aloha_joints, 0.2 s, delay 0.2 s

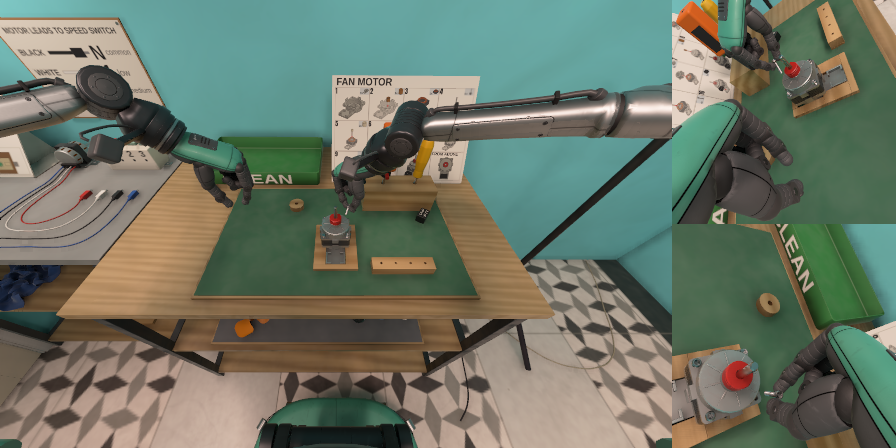R joints 118 36 -115 104 86 -43 28, 526 -29 104, -3 -5 -100, 73 68 -6, 0, tips 15 36 124, 16 57 125, 6 44 71, -10 41 63, -21 40 57. L joints 116 66 -106 104 122 -60 -45, 486 199 154, 0 0 -100, -26 97 0, 7, tips 15 -31 125, 16 -62 126, 7 -44 74, -10 -40 66, -22 -39 60. Torso joints 223. Base. Head 0 39. Camera 150 0 452, 67 0 -74, 0 -100 0
[2.019, 1.156, -1.845, 1.815, 2.129, -1.051, -0.792, 0.07, 0.015, -0.031, 0.125, 0.016, -0.062, 0.126, 0.007, -0.044, 0.074, -0.010, -0.040, 0.066, -0.022, -0.039, 0.060, 2.054, 0.624, -2.004, 1.809, 1.496, -0.754, 0.497, 0.00, 0.015, 0.036, 0.124, 0.016, 0.057, 0.125, 0.006, 0.044, 0.071, -0.010, 0.041, 0.063, -0.021, 0.040, 0.057, 0.223, 0.000, 0.000, 0.000, 0.002, 0.681]

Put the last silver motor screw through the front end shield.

[2.020, 1.156, -1.845, 1.815, 2.129, -1.051, -0.791, 0.07, 0.015, -0.031, 0.124, 0.016, -0.062, 0.126, 0.007, -0.044, 0.074, -0.010, -0.040, 0.066, -0.021, -0.039, 0.060, 2.036, 0.469, -1.981, 1.628, 1.670, -0.966, 0.372, 0.00, 0.015, 0.039, 0.124, 0.016, 0.054, 0.125, 0.006, 0.044, 0.071, -0.010, 0.041, 0.064, -0.021, 0.040, 0.057, 0.223, 0.000, 0.000, -0.001, 0.001, 0.682]
